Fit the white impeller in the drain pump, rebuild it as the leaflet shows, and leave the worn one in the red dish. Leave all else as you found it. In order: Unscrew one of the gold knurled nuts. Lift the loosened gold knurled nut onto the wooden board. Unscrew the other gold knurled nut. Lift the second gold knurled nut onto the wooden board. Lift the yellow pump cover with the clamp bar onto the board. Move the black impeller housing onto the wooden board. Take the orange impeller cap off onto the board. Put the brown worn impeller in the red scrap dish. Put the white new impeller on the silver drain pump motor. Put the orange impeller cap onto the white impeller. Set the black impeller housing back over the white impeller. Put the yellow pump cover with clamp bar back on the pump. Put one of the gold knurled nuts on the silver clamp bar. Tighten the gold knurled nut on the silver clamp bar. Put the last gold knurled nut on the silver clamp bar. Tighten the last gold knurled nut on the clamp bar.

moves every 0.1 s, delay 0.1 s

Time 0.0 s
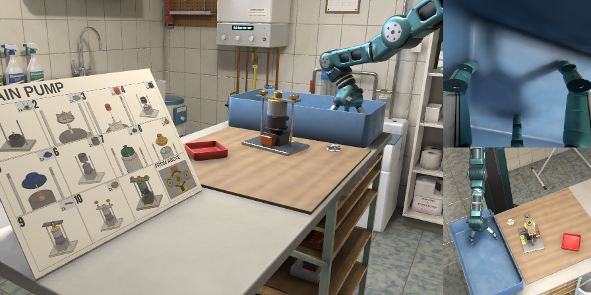C517 R606583588500600500429500571148t500416653i573542653m427542653e627501549

hold
R499497505501496501500
R498494513504490503500
R496490519505485504500t500506500i495497500m505497500
R495487520504483503500t500512500i490494500m510494500
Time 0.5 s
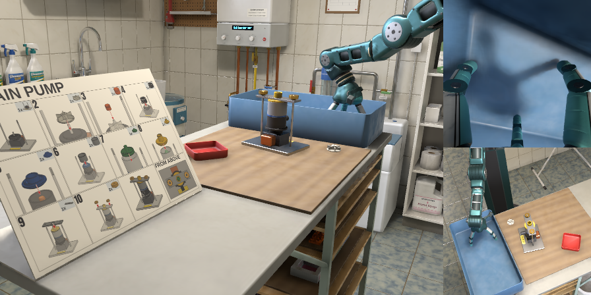C517 R605581591497600503423496564148t500416653i573542653m427542653e627501549

R493482520503482503500t500511500i490494500m510494500
R493480517502481502500t500509500i491495500m509495500
R492477515501481501500t500506500i491495500m509495500
R490475513501481501500t500505500i491495500m509495500
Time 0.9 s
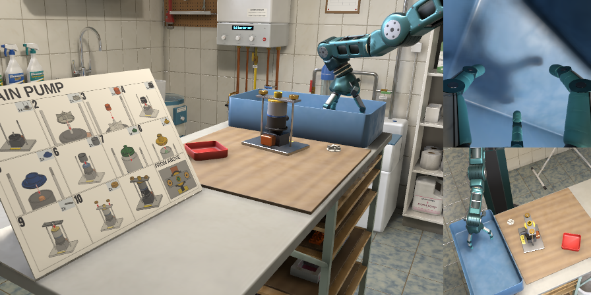C517 R602574599492600505409491541122t500430653i560535653m440535653e627499550

R488473512501481501500t500505500i491495500m509495500
R487472509501481500500t500507500i491495500m509495500
R484471506500481499500t500508500i490494500m510494500
R482472503500481499500t500508500i490494500m510494500
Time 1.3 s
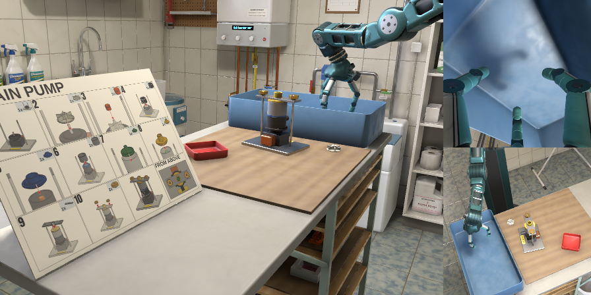C517 R597562603490599503402490514100t500438653i549528653m451528653e624496550

R479473500500481499500t500508500i490494500m510494500
R477474497500481499500t500508500i490494500m510494500
R474475493500481498500t500508500i489494500m511494500
R473477489500481498500t500509500i489494500m511494500
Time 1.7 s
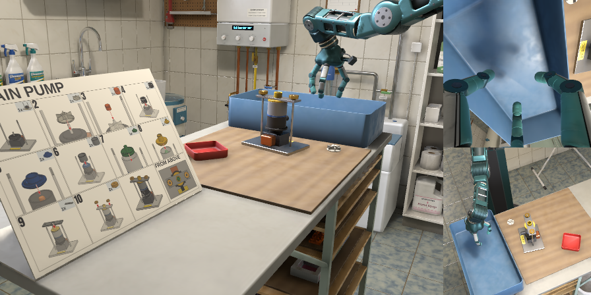C517 R588551603491600500401492486074t500448653i537521653m463521653e618491549

R471478485500481498500t500512500i489494500m511494500
R470480482500481498500t500512500i495497500m505497500
R468481479500481499500t500513499i495497499m505497499
R468482475500481499500t500513499i496498499m504498499
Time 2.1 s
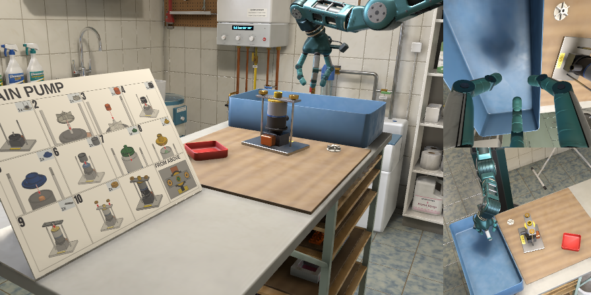C517 R576542596495600498409494460049t500462653i526515653m474515653e611488545

R468483472500481499500t500502499i495497498m505497498
R468485469500481499500t500504498i490494497m510494497
R469488468501481499500t500504501i500500501m500500501
R469490465501481499500t500503500i499500500m501500500
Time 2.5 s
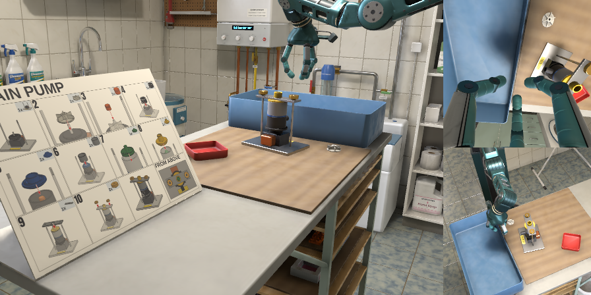C517 R563535584497600497423496436032t500470651i519511651m481511651e604488537

R471491462501481499500t500507499i495497498m505497498
R472492459501481499500t500499500i502501500m498501500
R476494458501482499500t500500501i504502502m496502502
R480495458501484499500
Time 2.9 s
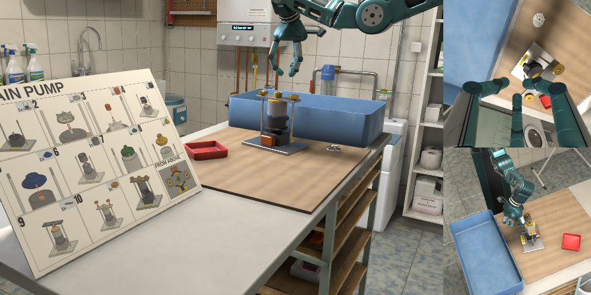C517 R551531568499600499444498417029t500474652i519511651m481511651e599490526

R486495465501488500500
R491497475500492500500
R496498487500496500500
R499499495
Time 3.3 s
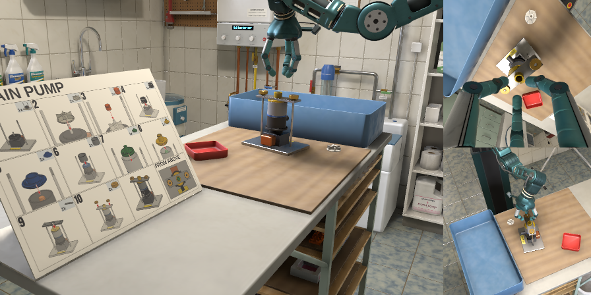C517 R546530554500600500458500409035t500474653i522513653m478513653e596494517

R500500500
hold
hold
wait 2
B498500500
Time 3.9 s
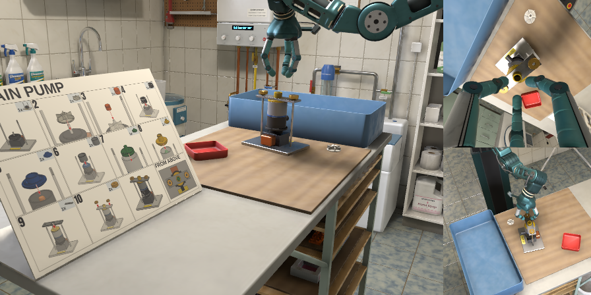C517 R545530554500600500458500409035t500474653i522513653m478513653e596494516

B489500500
B476500501
B468500501
B471500501
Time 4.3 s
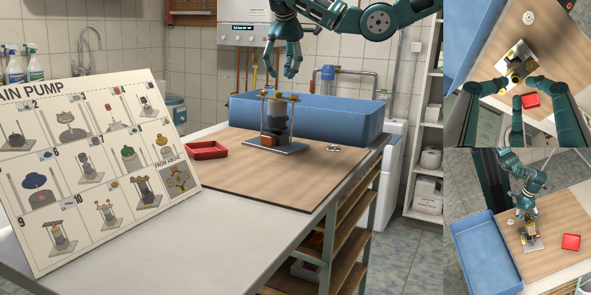C517 R548531552500600499458500409035t500474653i522513653m477513653e599494513

B484500500
hold
hold
hold
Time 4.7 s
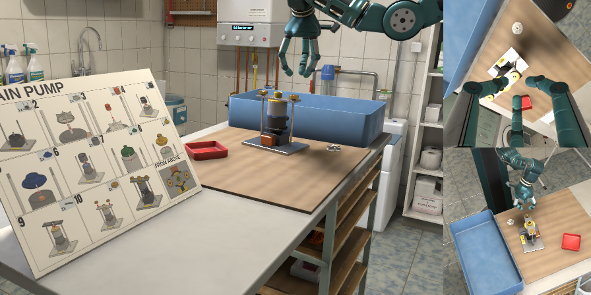C517 R556528543499600501458500409035t500474653i522513653m477513653e605494507

hold
hold
hold
hold
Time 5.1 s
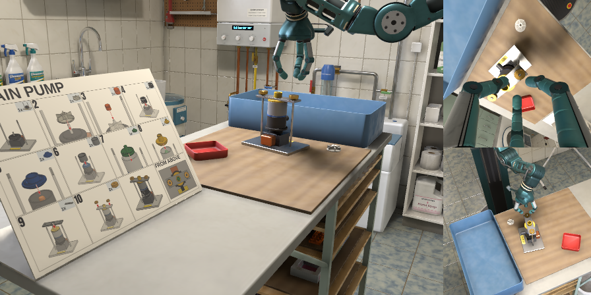C517 R553530546500600500458500409035t500474653i522513653m477513653e605494508

hold
hold
hold
R501508498500503500500
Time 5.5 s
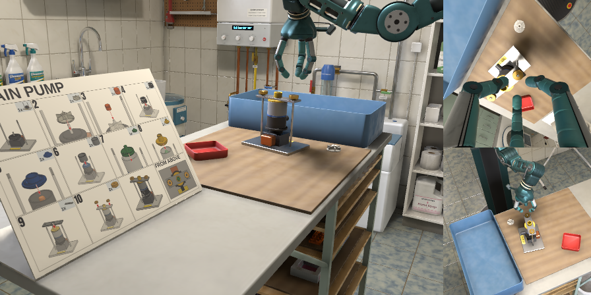C517 R554530546500600500458500409035t500474653i522513653m477513653e605494507

R501516497500506500500
R500520497500507500500
R499517499500506500500
R499511500500504500500
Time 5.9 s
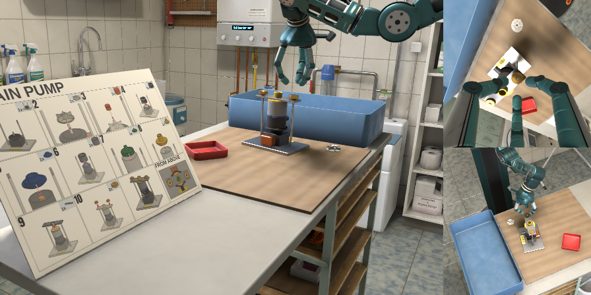C517 R554535545500600500452500412035t500474653i522513653m477513653e605495507

R499504501
hold
hold
hold
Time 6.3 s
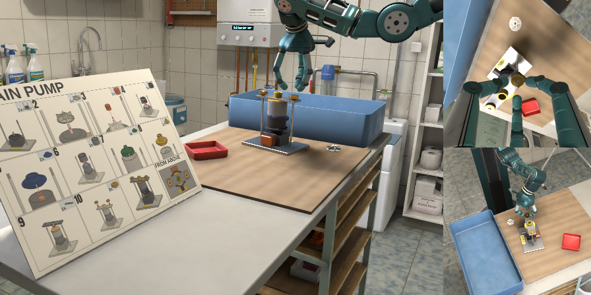C517 R553538545500600500449500414035t500474653i522513653m477513653e605495507

hold
hold
R500503500500504500500
R501505499500509500500
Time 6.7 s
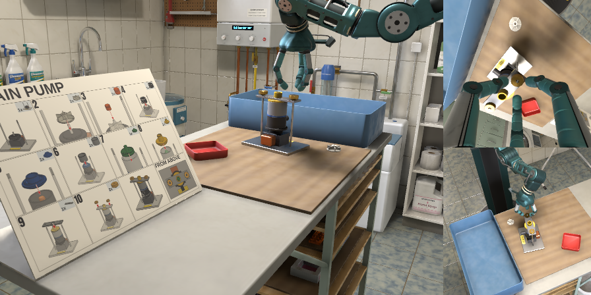C517 R554538545500600500449500414035t500474653i522513653m477513653e605495507

R501508499500512500500
R501510500500512500500
R500512500500509500500
R500512500500505500500t500503500i497498500m503498500
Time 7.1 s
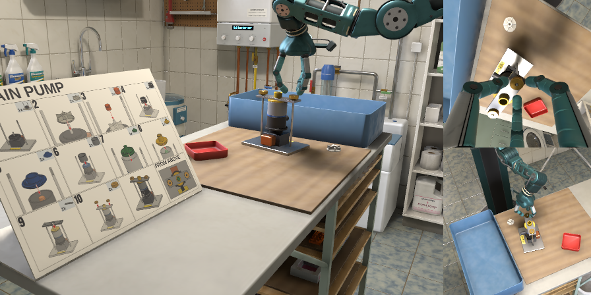C517 R554541545500600500437500423035t500474653i522513653m477513653e604492508

Rt500505500i495497500m505497500
R500502500t500505500i495497500m505497500
Rt500505500i495497500m505497500
Rt500505500i495497499m501499499
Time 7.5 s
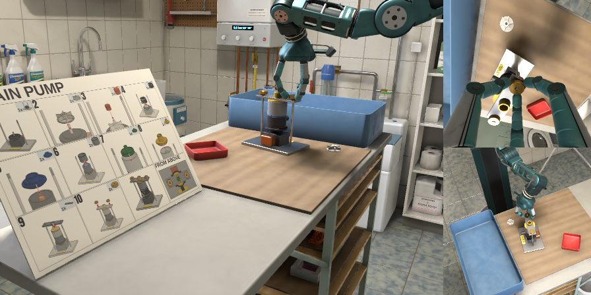C517 R554544545500600500433500426027t500478653i519511653m481511653e604492508

Rt500503499i496498498m505497498
Rt500507496i490494494m511493494
Rt500509495i487493493m515492493
R500500500500497500500
R500500500500480500500i489494494
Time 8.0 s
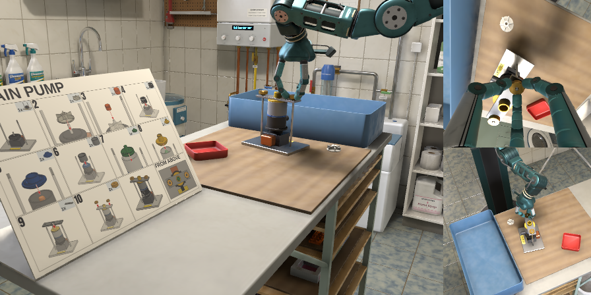C517 R554544545500600500433500425023t500480652i516509652m482510653e604492508

R500500500500461500500
R501499500500448500500m512493494
R501500500500443500500t500510496i487493494m514492493
R501500500500441500500t500511495i485492493m515491492
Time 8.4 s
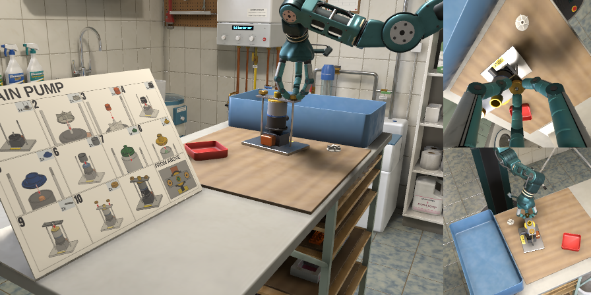C517 R554544545500600500475500403023t500480652i516509652m483510653e609502505

R501499500500441501500t500513494i484491491m517490491
R501500500500442501500
R500500500500448500500t500510496i488493494m513492494
R500499500500465500500t500503499i496498498m504497498
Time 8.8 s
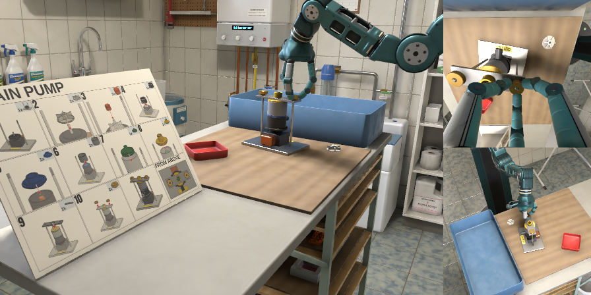C517 R554544545500600500555500417022t500480652i516509652m483510652e619512506

R500499500500487501500t500499500i501500500m499500500
R501500499500515500500t500499500i501501500m499501500
R501500499499538500500t500498500i501501500m499501500
R500500499499552500500t500498500i502501500m498501500
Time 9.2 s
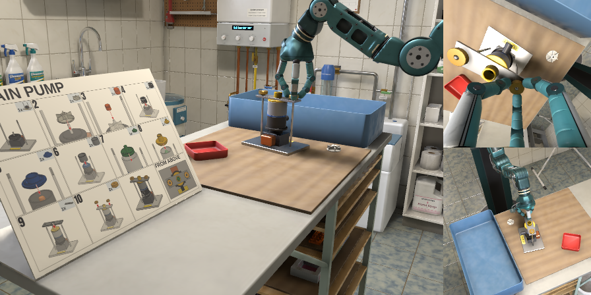C517 R554544545500600500572500431026t500478653i518510653m481511653e621514507

R500500500500557500500t500497500i503502500m497502500
R499500500501559499500
R499500500501559499500t500504500i497498500m504498500
R499499500500557499500
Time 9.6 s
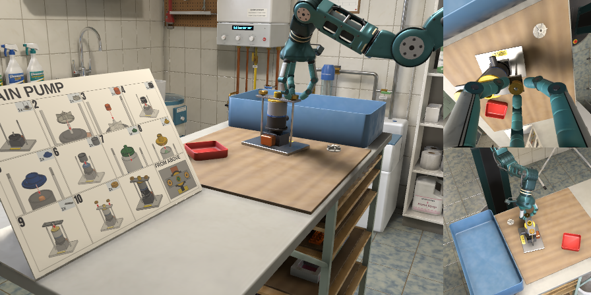C517 R554544544499600499502499400032t500475653i520512653m479512653e613507505

R500499500500552500500t500506500i495497500m506497500
R501499501501535500500t500501500i495497500m501499499
R501500501500513499500t500504498i497498498m505497497
R500500500500484500500t500508496i490494494m512493494
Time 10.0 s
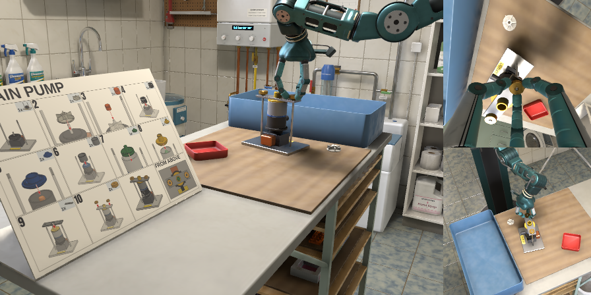C517 R554544545499600500436500423025t500479653i517510653m482511654e604494508

R500500500500462500500t500512494i485492491m517490491
R500499500500448500500t500509496i488493494m514492494
R500499500500443500500t500510496i488493494m514492493
R501499500500441501500t500511495i486492492m515491492
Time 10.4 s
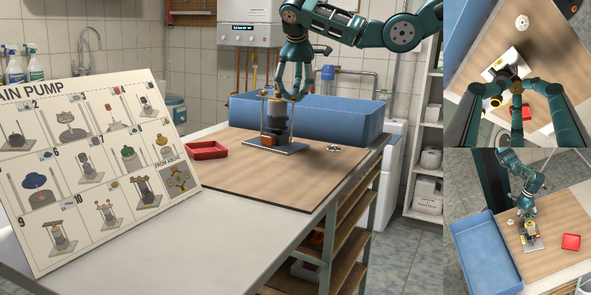C517 R554544545500600499475499403022t500480652i516509652m483510653e609502505

R501499500500441501500t500512495i484491491m517491491
R501499500500443500500t500513495i483491491
R500499500500448500500t500510496i488493494m513492493
R500499500500466501500t500503499i496498498m505497498
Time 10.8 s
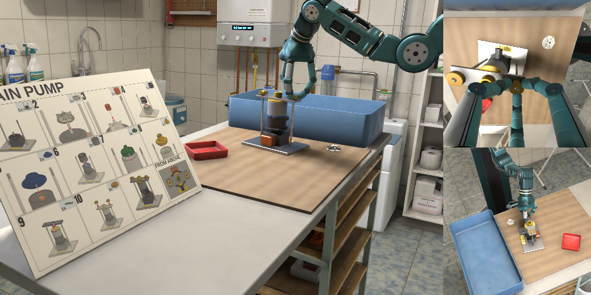C517 R554544545500600499556499417022t500480652i516509652m483510653e619512506

R501499500500487501500t500499500i501500500m499500500
R501500499500515500500t500498500m499501500
R500500499500538500500t500498500i501501500m499501500
R500500499500552500500t500498499i502501499m498501499
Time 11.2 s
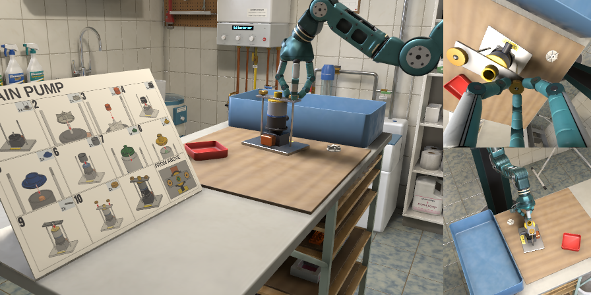C517 R554544545500600500572500431025t500478653i517510652m481511653e621514507

R500500500500557500500t500497499i503502499m497502499
R500500500500559499500
R499500500500559499500t500503500i498499501m503498500
R499499501501558499500
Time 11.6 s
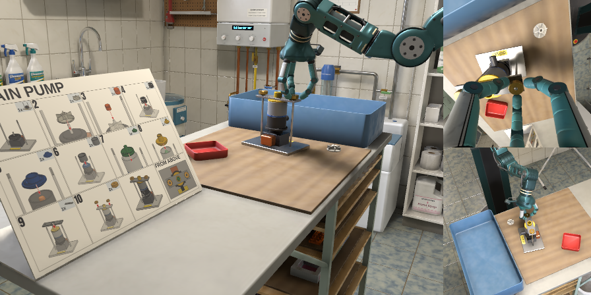C517 R554544544499600499502499400032t500475652i520511652m479512652e613507505

R500499501501552499500
R500499500501534500500t500504500i495497500m501500500
R501499500500512500500t500500501i495497500
R500500500499485500500t500502499i496498498m504497498
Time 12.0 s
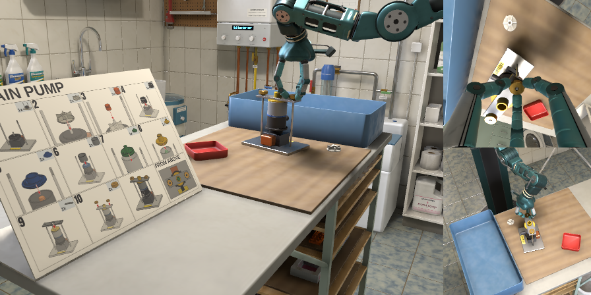C517 R554544545500600501437500423025t500479652i517510653m481511653e604493508

R500500500499462500500t500507497i491495495m511493495
R500500500500448500500t500511494i486492491m516491492
R501500500500443500500i485492491
R501500500500442501500t500512495i484491491m516491492
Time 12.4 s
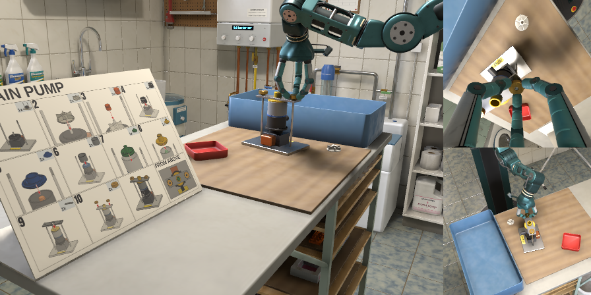C517 R554544544500600499475499403022t500480652i516509653m483510652e609502506

R501499500500441501500t500512495
R501499500501442501500m515491492
R500499500501448500500t500509496i489493494m511493494
R500499500500466500500t500503499i496498498m504498498
